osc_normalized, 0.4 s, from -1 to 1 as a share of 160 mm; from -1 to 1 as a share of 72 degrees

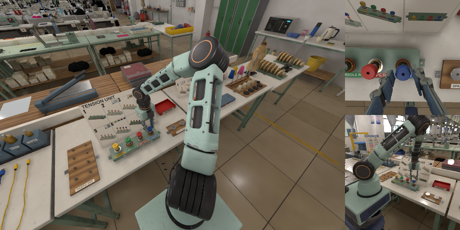R 484 -65 104, 1 0 -100, 27 -96 0, 39. Base. Camera -13 90 727, 58 -39 -71, -56 -83 0

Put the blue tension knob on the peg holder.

[0.001, -0.001, 0.002, 0.004, 0.004, -0.712, 0.43, 0.000, 0.000, 0.000]
